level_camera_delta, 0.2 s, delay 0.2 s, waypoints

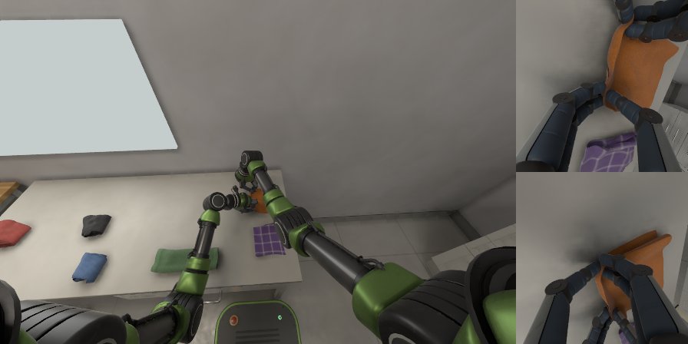R -35 774 555, 26 96 1, 96 -26 -7, 0, tips 0 -9 145, 12 5 147, -12 6 147. L -37 774 446, 30 91 29, 89 -38 26, 0, tips 0 14 145, 12 -2 146, -12 -1 147. Base. Head -3 49. Camera 1600, 0 75 66, 100 0 0

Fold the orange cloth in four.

R494500500499500501521t500487500i500516500m500515500 L492500500500500500521t500508500i500481501m500482500 B501500500 E499501
